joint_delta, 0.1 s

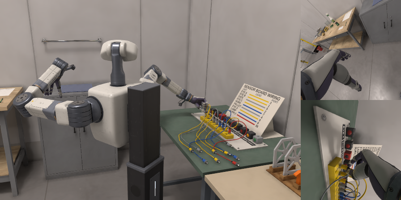R joints 109 59 119 68 -37 37 -130, -48 -825 75, -79 25 -55, -31 -95 1, 0, tips 17 38 124, 20 56 126, 6 44 70, -9 40 62, -21 39 56. L joints 87 11 -61 89 49 -104 62, 600 -6 279, 0 0 -100, -100 0 0, 96, tips 15 12 123, 21 -106 124, 4 -106 125, -13 -107 122, -28 -104 102. Torso joints 681. Base. Camera -800 889 710, 57 -77 -29, -80 -60 0

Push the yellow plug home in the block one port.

R498506510498501499498500t499506498i497492497m500500498r500500499l500500499 L502498500499500498500500 T499 B500500500
